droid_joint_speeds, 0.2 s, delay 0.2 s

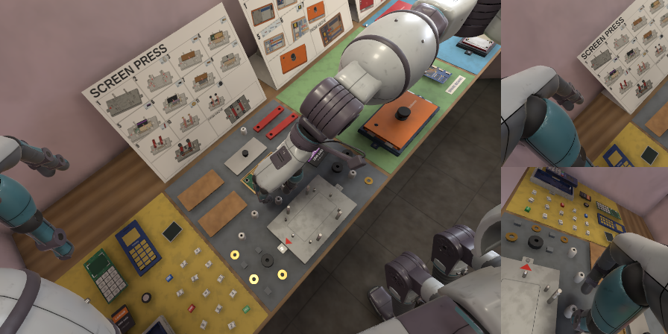R joints 127 -7 -90 100 76 -55 24, 454 433 61, 0 0 -100, 3 100 0, 14, tips 22 34 153, 23 83 155, 9 54 93. L joints 41 76 52 91 78 -109 -10, 491 770 326, 0 0 -100, -100 0 0, 119, tips 21 14 152, 30 -130 154, 6 -130 154. Torso joints 275. Camera 238 543 648, 47 -12 -88, -43 -90 -10

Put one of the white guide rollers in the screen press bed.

[-0.01, 0.00, 0.00, -0.01, 0.03, 0.00, -0.05, 0.88, 0.000, 0.000, 0.000, 0.000, 0.000, 0.000, 0.000, 0.000, 0.000, 0.00, 0.01, -0.01, 0.01, 0.00, 0.00, 0.01, 0.00, 0.000, 0.000, 0.000, 0.000, 0.000, 0.000, 0.000, 0.000, 0.000, 0.000]
